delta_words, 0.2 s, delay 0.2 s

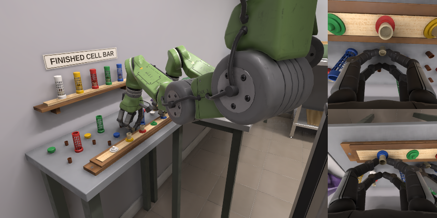R -18 336 804, -29 94 19, -54 0 -84, 13, tips 18 -13 146, 18 16 146, -18 7 143, -18 -7 143. L -146 367 709, -21 97 14, -54 0 -84, 12, tips 19 14 146, 18 -14 146, -18 -7 144, -18 6 144. Base. Camera 1191, 0 38 92, 100 1 0

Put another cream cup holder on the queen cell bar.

R right 1 down 1 near 1 cw 1 open 15t500489501i500507500m500512502r500488502 L left 3 up 29 near 8 close 12t500462475i500549460m500543464r500457464 B500500500
